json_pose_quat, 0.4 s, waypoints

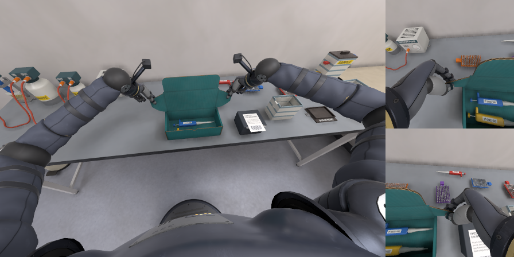R 588 -274 171, 7 44 -90, 88 -44 -15, 0, tips 12 40 124, 23 51 126, 6 56 126, -10 40 63, -21 40 56. L 609 86 171, 2 -44 -90, -93 -34 15, 0, tips 13 -41 124, 23 -53 125, 7 -57 126, -10 -40 63, -21 -39 57. Base. Camera 122 -13 585, 58 -10 -81, -18 -98 0
{"right": {"position": [0.588, -0.274, 0.171], "rotation": [0.176, -0.837, -0.498, -0.145], "gripper": 0.000, "thumb": [0.012, 0.040, 0.124], "index": [0.023, 0.051, 0.126], "middle": [0.006, 0.056, 0.126], "ring": [-0.010, 0.040, 0.063], "little": [-0.021, 0.040, 0.056]}, "left": {"position": [0.609, 0.086, 0.171], "rotation": [0.183, 0.807, -0.546, 0.134], "gripper": 0.000, "thumb": [0.013, -0.041, 0.124], "index": [0.023, -0.053, 0.125], "middle": [0.007, -0.057, 0.126], "ring": [-0.010, -0.040, 0.063], "little": [-0.021, -0.039, 0.057]}, "base": [0.000, 0.000, 0.000]}

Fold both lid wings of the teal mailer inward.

{"right": {"position": [0.572, -0.251, 0.171], "rotation": [0.162, -0.888, -0.398, -0.165], "thumb": [0.017, 0.048, 0.122], "index": [0.022, 0.046, 0.124], "middle": [0.006, 0.051, 0.124], "ring": [-0.010, 0.040, 0.059], "little": [-0.021, 0.040, 0.054]}, "left": {"position": [0.585, 0.065, 0.171], "rotation": [0.170, 0.863, -0.450, 0.156], "thumb": [0.018, -0.050, 0.122], "index": [0.022, -0.050, 0.124], "middle": [0.006, -0.050, 0.124], "ring": [-0.010, -0.041, 0.058], "little": [-0.021, -0.040, 0.054]}}
